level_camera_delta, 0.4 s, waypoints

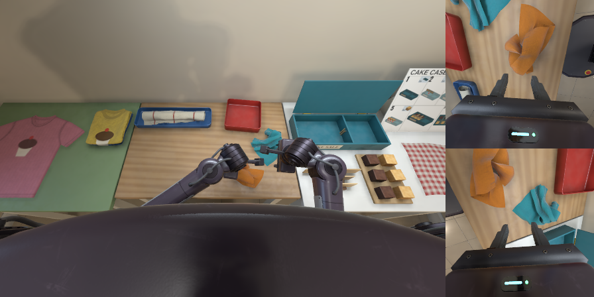R 216 622 284, 0 94 34, 9 -34 94, 49. L 31 645 263, 0 96 28, -13 27 -95, 49. Base. Head 0 62. Camera 756, 0 88 47, 100 0 0

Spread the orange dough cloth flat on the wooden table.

R500500499500500500500 L500500499500500500500 B499415500 E500500
